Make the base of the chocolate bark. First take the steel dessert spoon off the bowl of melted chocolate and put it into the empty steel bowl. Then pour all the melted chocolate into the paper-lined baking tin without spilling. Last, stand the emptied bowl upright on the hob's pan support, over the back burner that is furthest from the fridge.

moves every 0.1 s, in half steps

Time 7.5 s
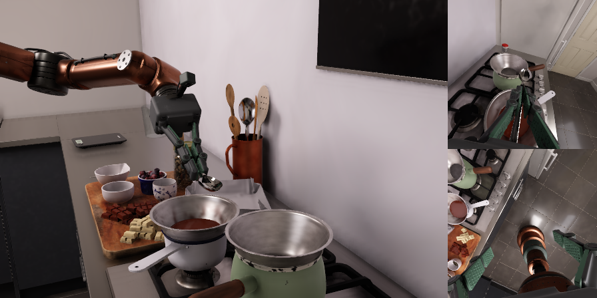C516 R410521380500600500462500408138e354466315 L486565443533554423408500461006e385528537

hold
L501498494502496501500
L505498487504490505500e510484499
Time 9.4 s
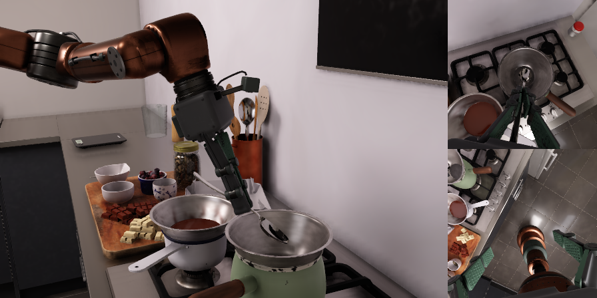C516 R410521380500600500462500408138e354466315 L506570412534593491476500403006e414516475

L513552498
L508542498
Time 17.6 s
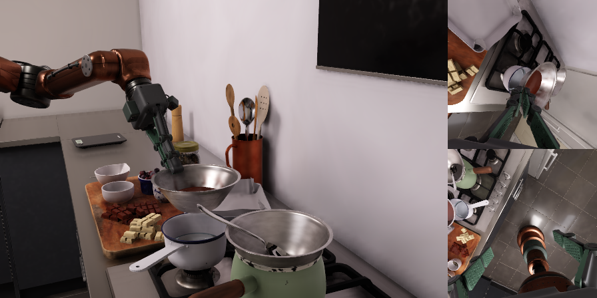C516 R410521380500600500462500408138e354466315 L472571466541574446545433441005e369538546

L494498522496494502500
L489498542495486504500
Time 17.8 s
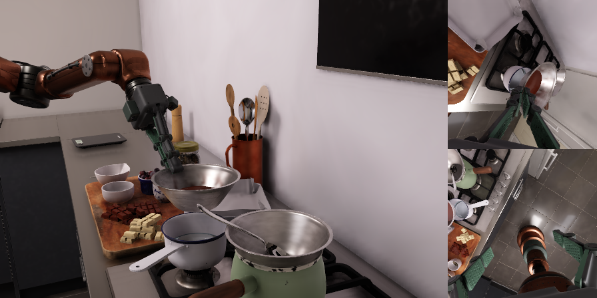C516 R410521380500600500462500408138e354466315 L472571468541574446546432442005e368538547

L485496558495480509500
L481496577494476510500
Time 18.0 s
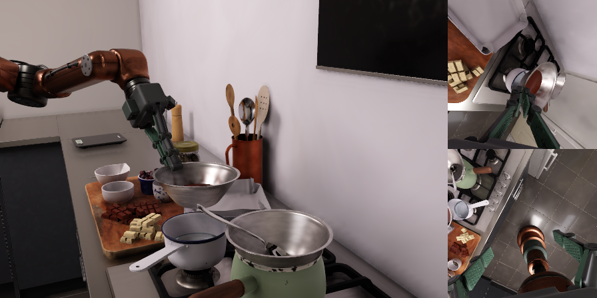C516 R410521380500600500462500408138e354466315 L471571471542574447549433445005e365537549

L481496589494472515500
L482500591492470518500
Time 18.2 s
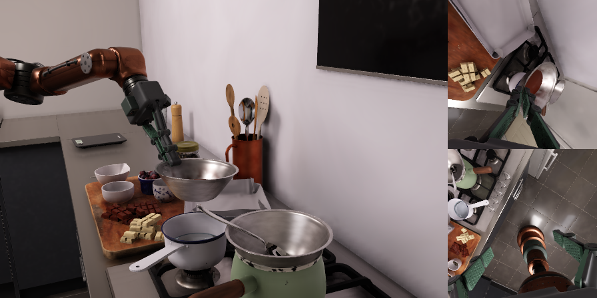C516 R410521380500600500462500408138e354466315 L470571478543575449556434450005e361536552

L484504588491470520500
L486510584488472521500
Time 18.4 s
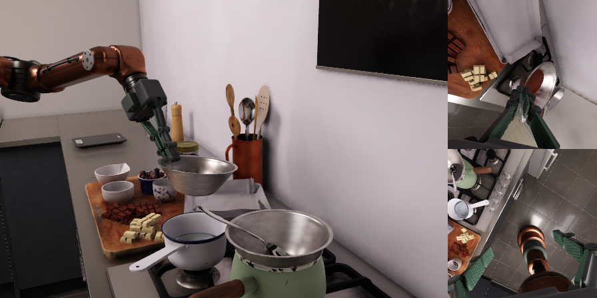C516 R410521380500600500462500408138e354466315 L468571488543576452566437459005e358534555

L487514578487474523500
L490518573486474524500
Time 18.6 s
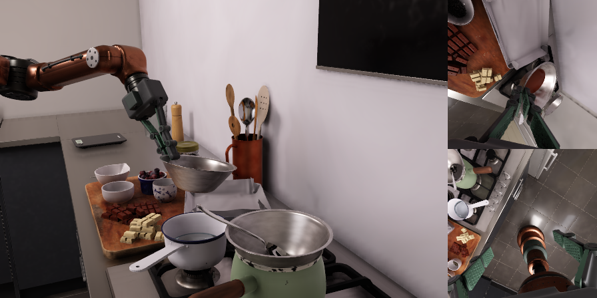C516 R410521380500600500462500408138e354466315 L467572495541577452574441468005e355534556

L491522568485476526500
L494524563483478525500
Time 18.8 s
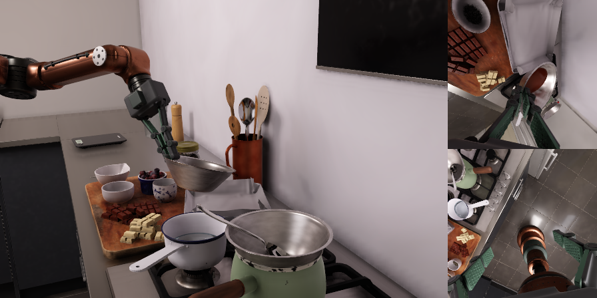C516 R410521380500600500462500408138e354466315 L466574502539579452580446476005e354533557

L493524561482478524500
L497518549483480522500
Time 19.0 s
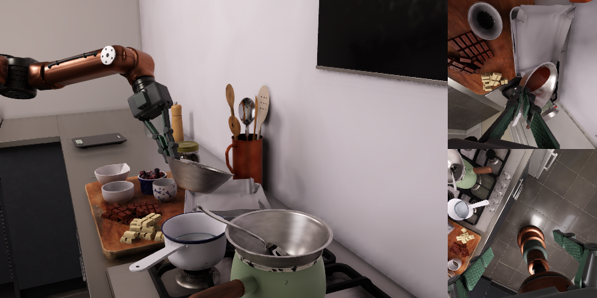C516 R410521380500600500462500408138e354466315 L466576506536579450585450482005e354533557

L499512538484480521500
L504504521484482516500
